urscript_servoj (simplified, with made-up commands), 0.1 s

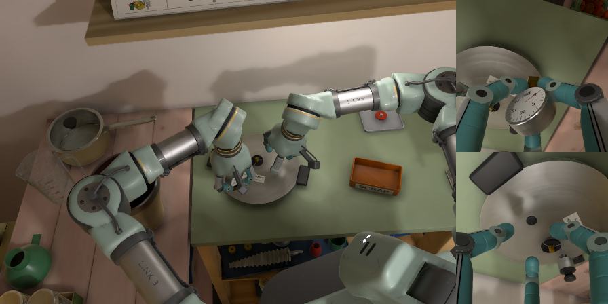R joints 97 24 -97 102 -121 87 153, 532 -39 79, 22 15 -96, 13 97 19, 47, tips 0 -32 147, 27 16 146, -27 16 147. L joints 103 28 -96 103 -112 105 160, 477 98 122, 1 0 -100, -47 88 -1, 14, tips 0 16 146, 12 -7 146, -14 -7 146. Torso joints 248. Base. Camera -18 187 962, 57 -10 -82, -31 -95 -10
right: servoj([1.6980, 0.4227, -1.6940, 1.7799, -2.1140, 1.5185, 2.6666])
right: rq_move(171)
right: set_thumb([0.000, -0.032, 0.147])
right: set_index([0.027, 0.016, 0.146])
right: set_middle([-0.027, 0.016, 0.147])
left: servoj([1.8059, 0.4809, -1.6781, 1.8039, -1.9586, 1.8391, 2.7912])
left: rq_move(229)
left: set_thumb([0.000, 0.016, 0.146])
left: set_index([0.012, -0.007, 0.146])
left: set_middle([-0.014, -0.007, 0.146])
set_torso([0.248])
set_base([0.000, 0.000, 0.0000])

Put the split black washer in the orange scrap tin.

right: servoj([1.7279, 0.2156, -1.7246, 1.4300, -1.9721, 1.6753, 2.5630])
right: rq_move(170)
right: set_thumb([0.000, -0.031, 0.147])
right: set_index([0.028, 0.015, 0.146])
right: set_middle([-0.028, 0.016, 0.147])
left: servoj([1.8166, 0.5371, -1.6840, 1.8842, -1.9497, 1.8446, 2.7493])
left: rq_move(255)
left: set_thumb([0.000, 0.002, 0.139])
left: set_index([-0.004, 0.004, 0.135])
left: set_middle([0.004, 0.003, 0.135])
set_base([0.000, 0.000, 0.0004])
